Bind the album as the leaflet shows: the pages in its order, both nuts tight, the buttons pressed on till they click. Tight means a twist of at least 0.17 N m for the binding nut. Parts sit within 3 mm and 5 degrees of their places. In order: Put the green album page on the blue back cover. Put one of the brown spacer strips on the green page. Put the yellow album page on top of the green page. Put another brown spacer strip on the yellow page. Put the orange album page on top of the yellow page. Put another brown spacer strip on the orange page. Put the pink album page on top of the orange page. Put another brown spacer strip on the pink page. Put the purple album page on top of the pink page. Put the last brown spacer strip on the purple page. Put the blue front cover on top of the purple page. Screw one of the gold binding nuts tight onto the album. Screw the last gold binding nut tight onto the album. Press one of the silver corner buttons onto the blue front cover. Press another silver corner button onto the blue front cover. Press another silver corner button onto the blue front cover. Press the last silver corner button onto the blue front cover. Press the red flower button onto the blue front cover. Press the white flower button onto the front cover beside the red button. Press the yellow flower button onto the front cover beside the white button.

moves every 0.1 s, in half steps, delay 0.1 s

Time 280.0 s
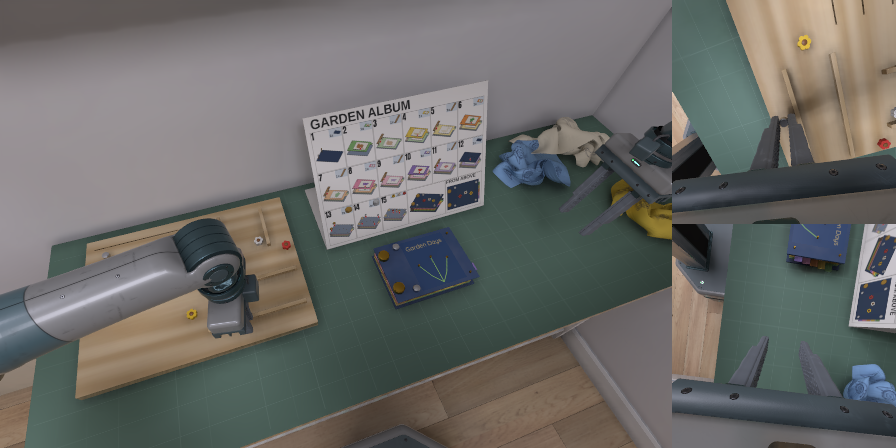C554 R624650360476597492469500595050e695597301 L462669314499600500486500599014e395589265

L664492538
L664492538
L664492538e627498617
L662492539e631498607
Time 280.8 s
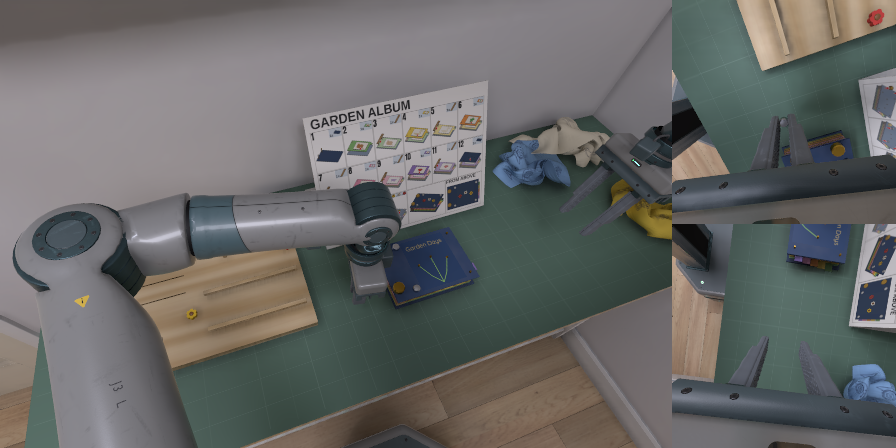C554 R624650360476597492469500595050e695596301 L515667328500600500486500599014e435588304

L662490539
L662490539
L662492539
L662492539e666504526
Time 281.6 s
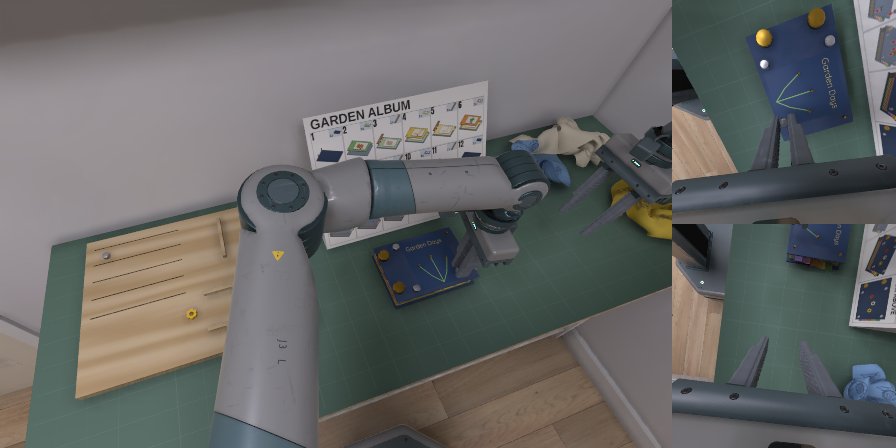C554 R624650360476597492469500595050e695597301 L568665341499600499486501599014e487589318

hold
hold
hold
hold
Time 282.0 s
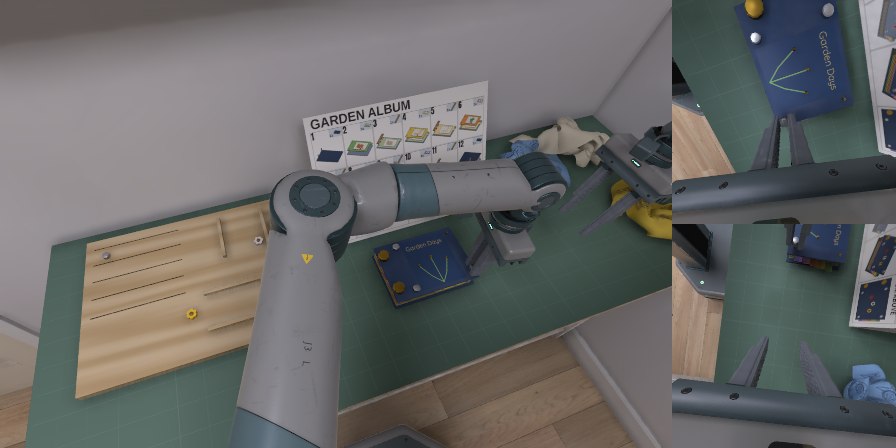C554 R624650360476597492469500595050e695597301 L574668343500600500486500599014e492591318

hold
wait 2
L497498497
hold
hold
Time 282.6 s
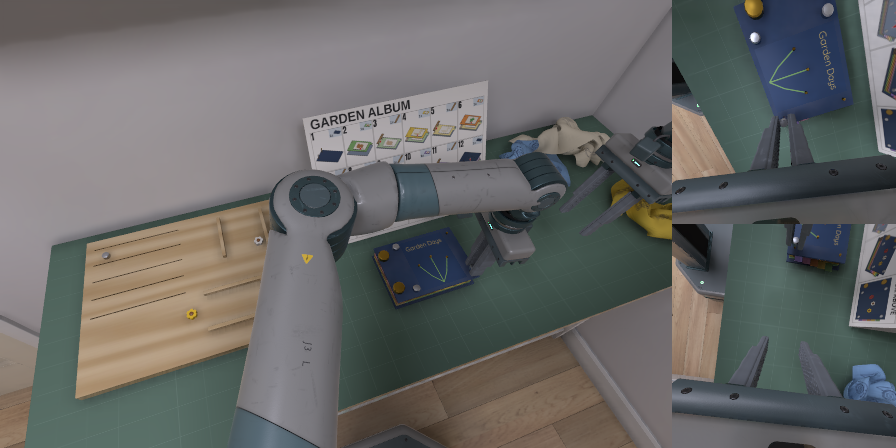C554 R624650360476597492469500595050e695597301 L574668343500600500486500599014e492591318

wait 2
L499500496
L497504497
L497508497
L499510498
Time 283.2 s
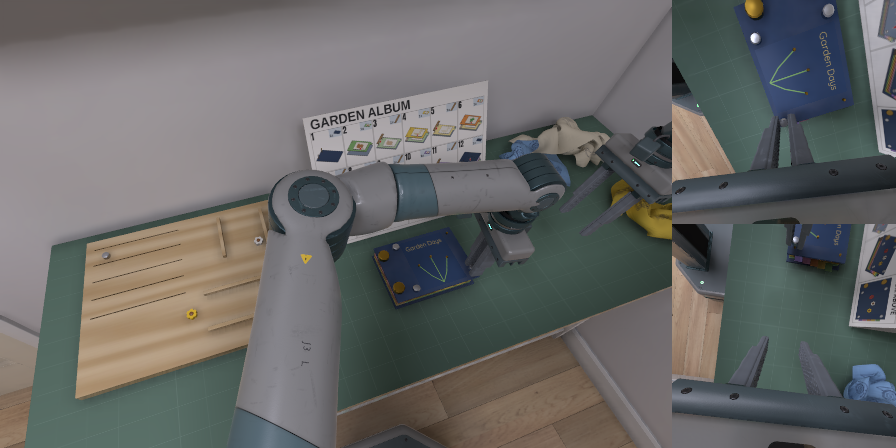C554 R624650360476597492469500595050e695597301 L573668343500600500486500599014e492591318

L499512498
L499512498
L499512498
L499512498
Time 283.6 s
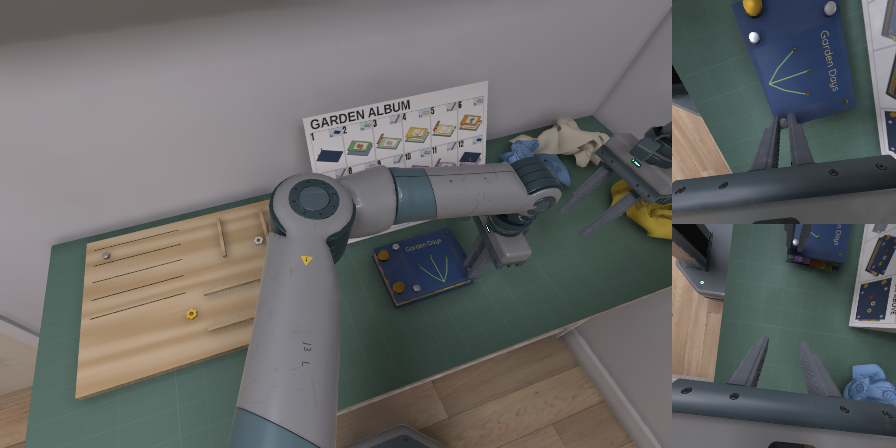C554 R624650360476597492469500595050e695597301 L573670343500600500486500599014e492593318

L499514496
L499514496
hold
L497498497
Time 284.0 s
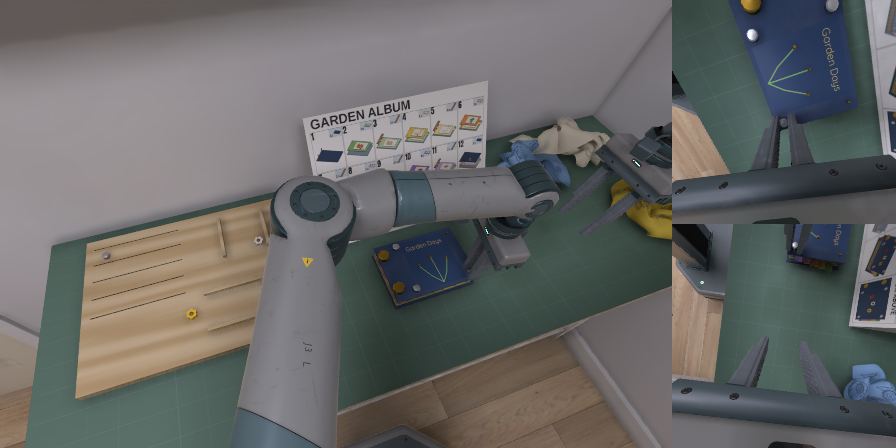C554 R624650360476597492469500595050e695597301 L574672343500600501486500599014e492594318

hold
hold
hold
hold
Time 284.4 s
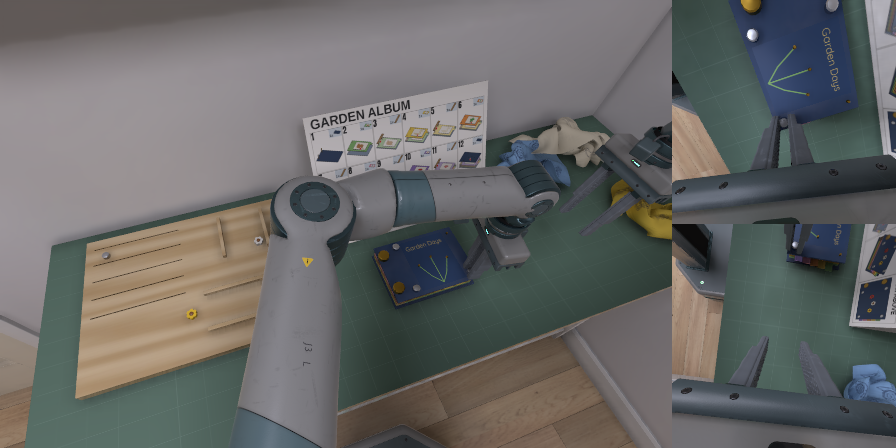C554 R624650360475597492469500595050e695598301 L574672343500600500486500599014e492594318

hold
hold
L497498497498500501514
L497498497498500501510
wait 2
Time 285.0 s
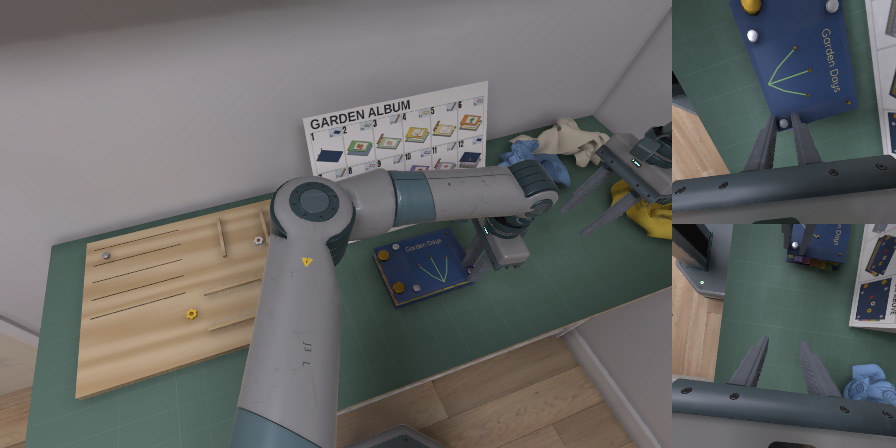C554 R624650360476597492469500595050e695597301 L573672343500600500486500599024e492594318

L497488497
L488466498
L463452500
L415458504
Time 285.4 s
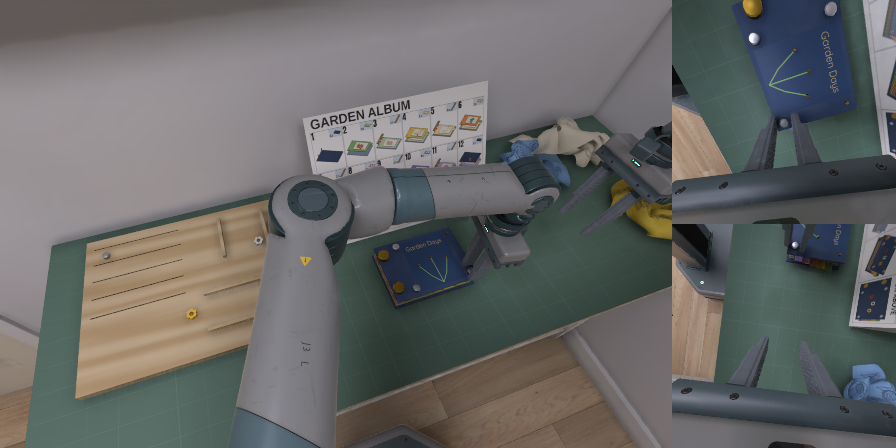C554 R624650360475597492469500595050e695597301 L573669343500600499486501599024e492593318

L371476506e384484495
L342492509e359488487
L333496509500500500510
L331498508
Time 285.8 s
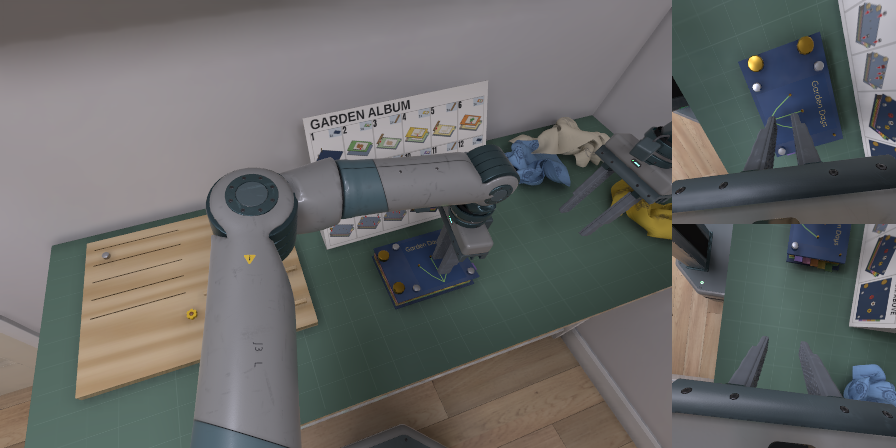C554 R624650360476597492469500595050e695598301 L553665344500600500486500599024e475590318

L333498507
L331500508
L331500508e367498448
L331500508
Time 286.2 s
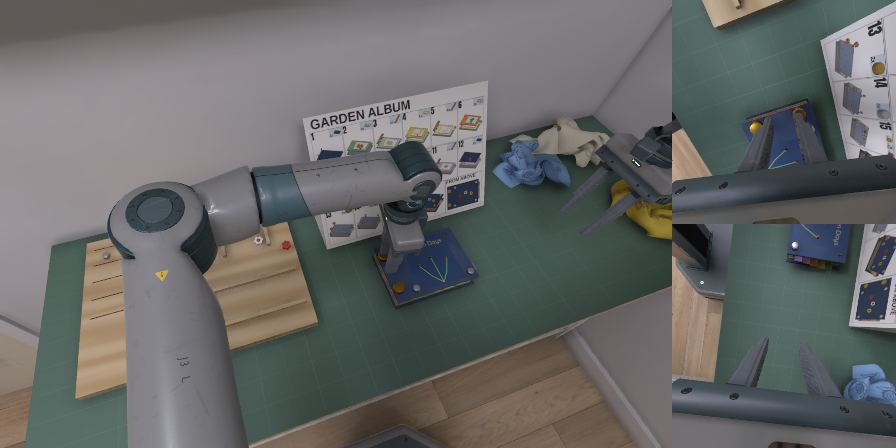C554 R624650360475597492469500595050e695598301 L525665346500600500486500599034e451589312

L331500508
L333500507
L331500508
L331500509e402500427
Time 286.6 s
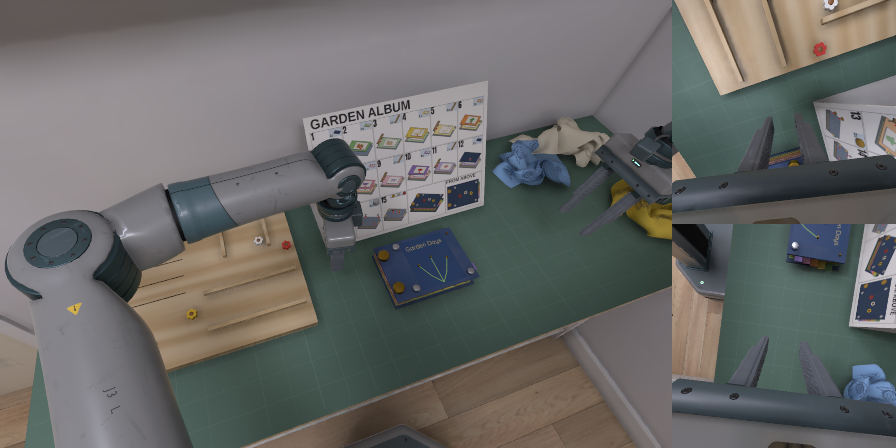C554 R624650360475597492469500595050e695598301 L498666348500600500486500599034e430589301

L331500509
L331500509
L331500508
L331500508
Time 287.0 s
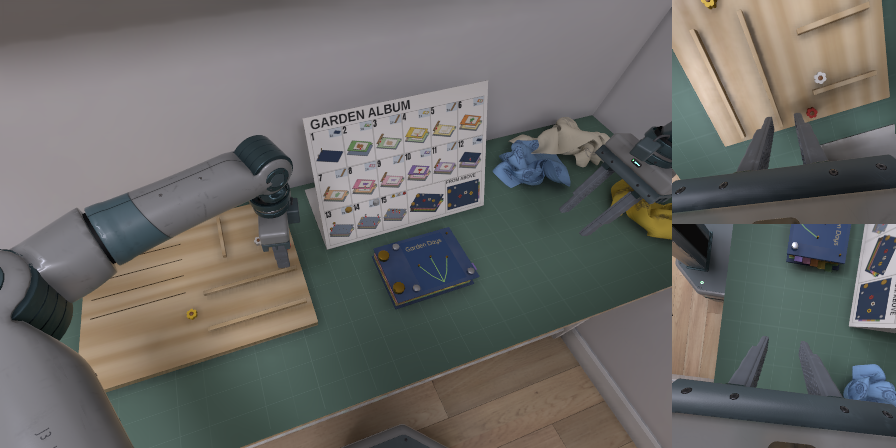C554 R624650360475597492469500595050e695597301 L470666349501600500486500599034e414590289

L331500508e445500438
L331500509
L331500509
L331500508
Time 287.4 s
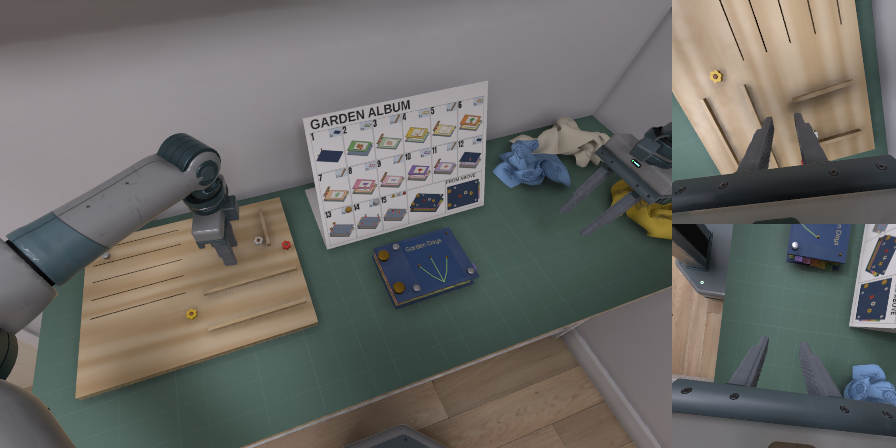C554 R624650360476597492469500595050e695598301 L443666351501600499486501599034e403590278

L331502508e473508465
L331502508e481506473
L331502508e488504486
Re498504505 L331504508e495508493
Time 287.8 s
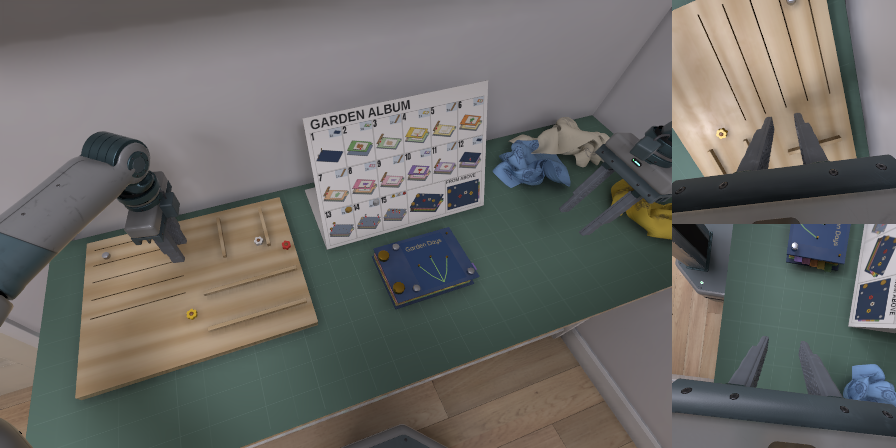C554 R624650360475597492469500595050e695597301 L415666353501600499486501599034e398591271

L333502509e504510509
L333502509e514512525
L346502508
L375510505
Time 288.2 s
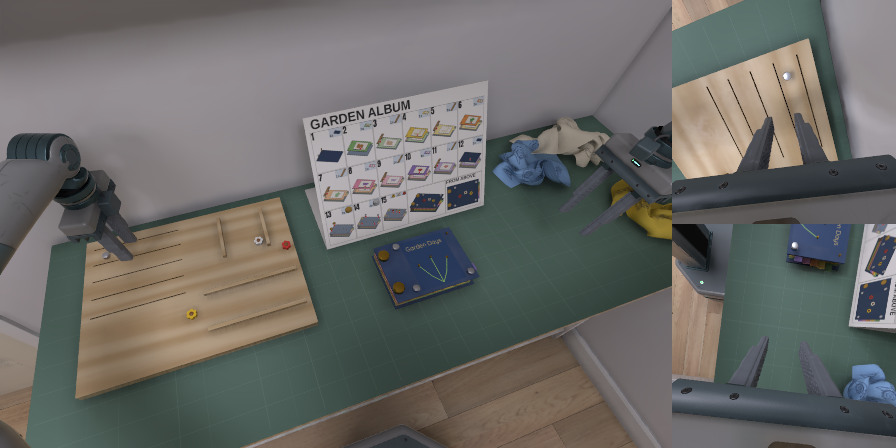C554 R624650360476597492469500595050e695597301 L388667355501600499486501599034e398593270

L411514503
L451510502
hold
hold
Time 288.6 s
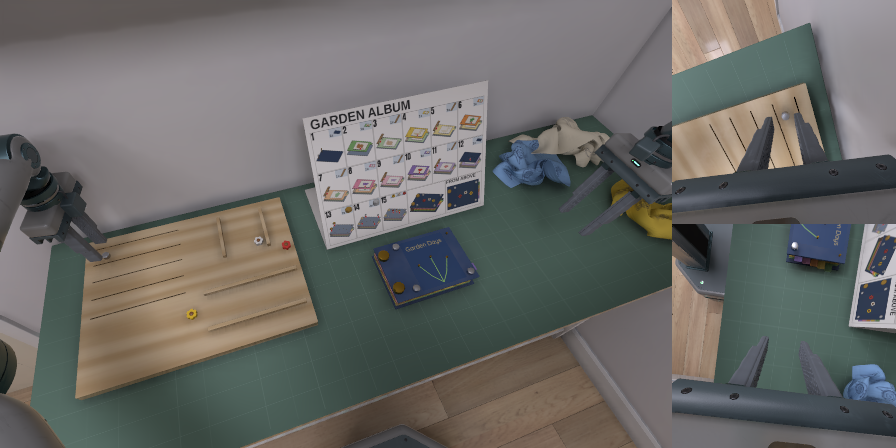C554 R624650360476597492469500595050e695597301 L374669355501600499486501599034e401595275

hold
hold
hold
hold
hold
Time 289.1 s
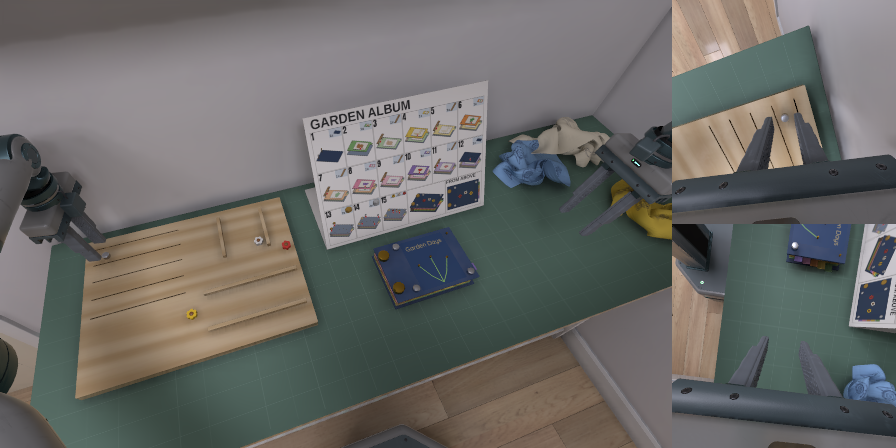C554 R624650360476597492469500595050e695597301 L373669355500600500486500599034e401595275

L504498499
hold
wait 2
L503514497500500500496
L504530499
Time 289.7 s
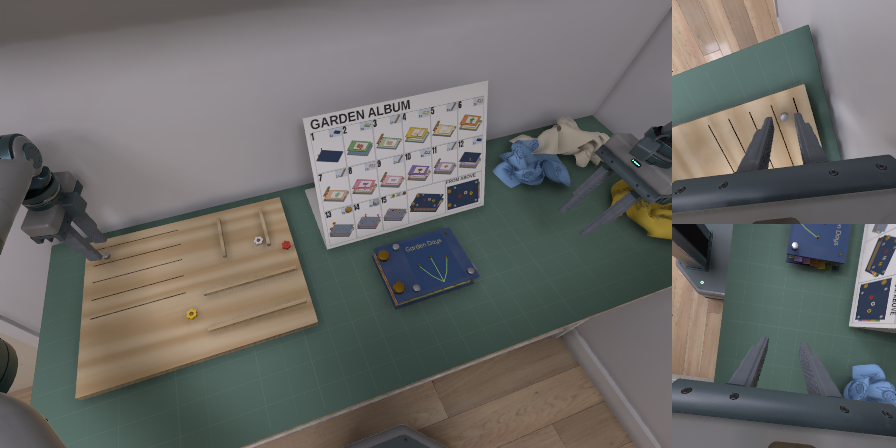C554 R624650360476597492469500595050e695597301 L374669356500600500486500599034e401595275

L503540497
L502538499
L501526497
hold
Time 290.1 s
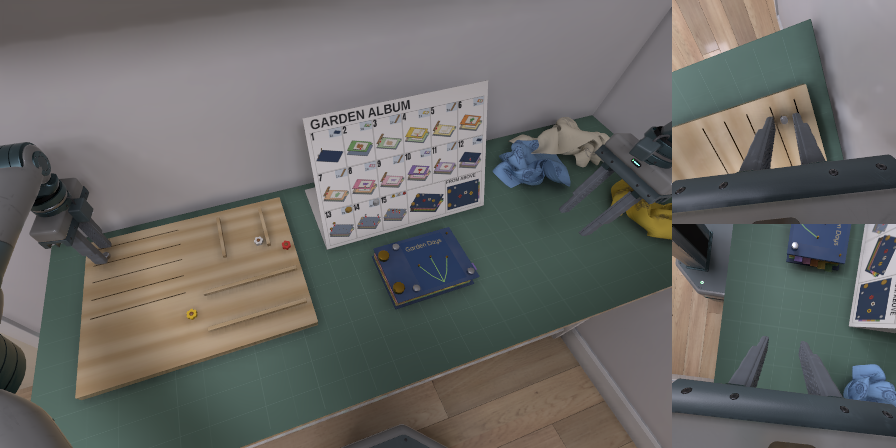C554 R624650360476597492469500595050e695597301 L374675356500600499486501599030e402598275

hold
hold
hold
L499498498500500500470
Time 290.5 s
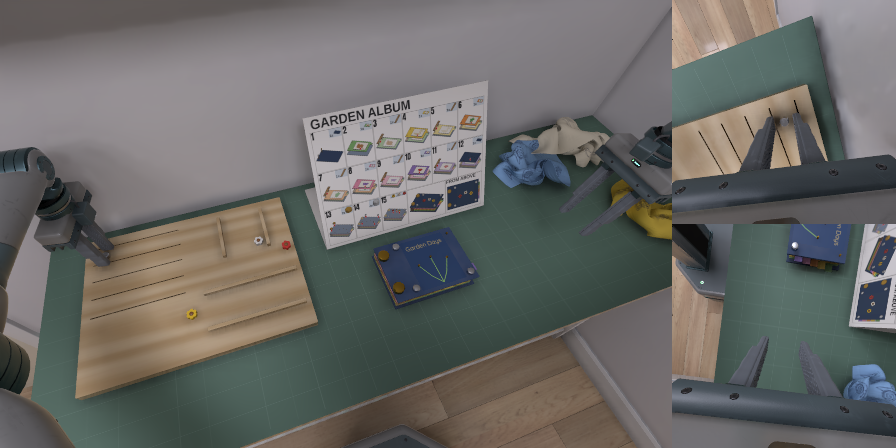C554 R624650360476597492469500595050e695597301 L374676356500600500486500599030e402599275

hold
L501498497
hold
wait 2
L516478498
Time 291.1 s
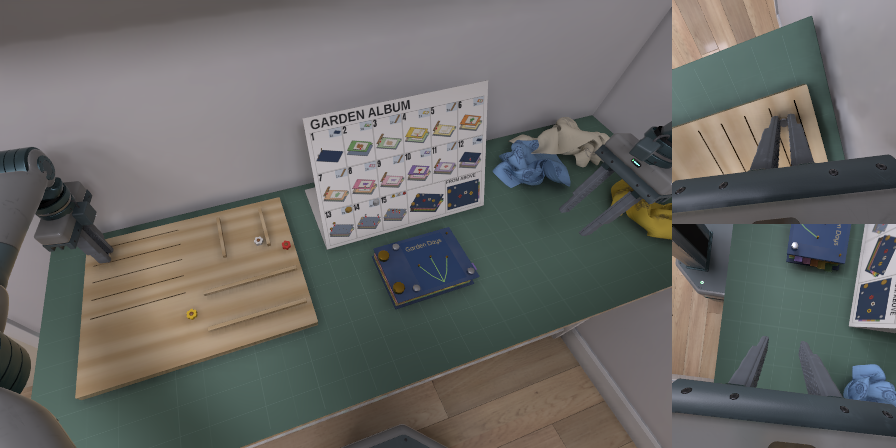C554 R624650360476597492469500595050e695597301 L374676356500600499486501599014e402599276

L540462497
L585460496e482470477
L627470494e482474477
L659484492e489482483
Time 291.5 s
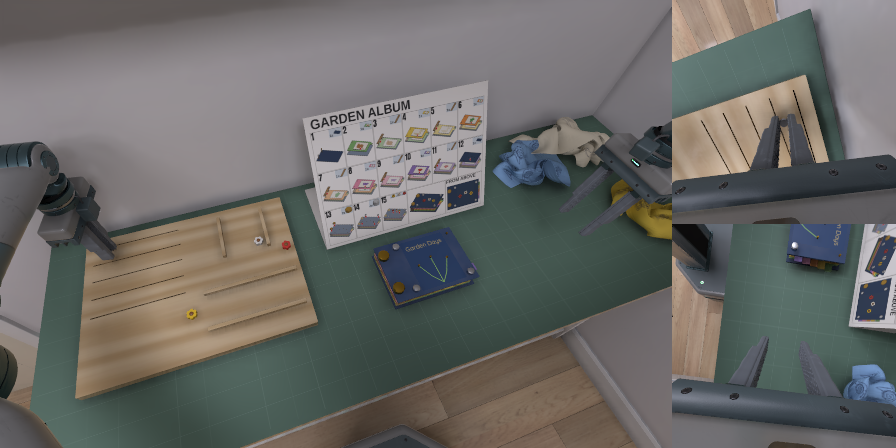C554 R624650360476597492469500595050e695597301 L379672356499600500486500599014e400597273

L672490494e499490498
L675494495e510492513
L675494495e517494526
Re498502505 L675492495e525494535
